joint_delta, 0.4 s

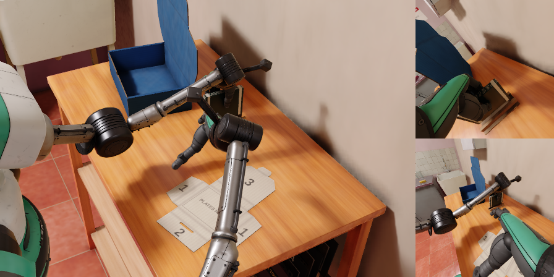R joints 88 15 -64 84 104 -69 25, 439 150 230, -56 35 -75, 58 81 -5, 96, tips 15 -36 106, 21 129 107, 4 130 108, -13 131 105, -30 124 85. L joints 64 22 -11 59 -20 -101 74, 636 478 94, 9 11 -99, -2 -99 -11, 9, tips 15 -34 124, 20 -59 125, 3 -57 125, -12 -54 121, -28 -55 110. Torso joints 234. Camera 238 -678 924, 22 75 -62, 96 -28 0

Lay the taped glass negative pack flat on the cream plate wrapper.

R476400479333482520399500t500515509i500492504m500495502r500497502l501499501 L351551520777573509421491t499461480i500526488m502512494r501506497l500500500 T499
